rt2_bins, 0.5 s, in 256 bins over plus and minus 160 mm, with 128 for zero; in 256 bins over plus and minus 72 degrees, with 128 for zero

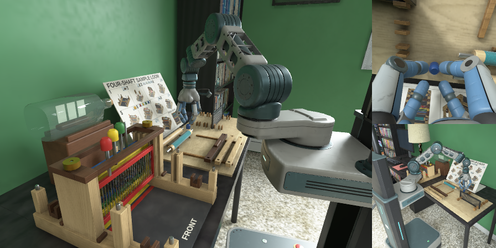R 498 -305 57, 0 -1 -100, 73 69 0, 31, tips 0 -25 157, 25 0 157, 0 25 157, -26 0 158. Base. Camera 268 679 388, 23 -92 -33, -97 -25 2

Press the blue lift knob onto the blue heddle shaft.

0 128 129 107 128 128 128 238 128 138 128 119 128 128 128 119 128 137 128 128 128 128 128
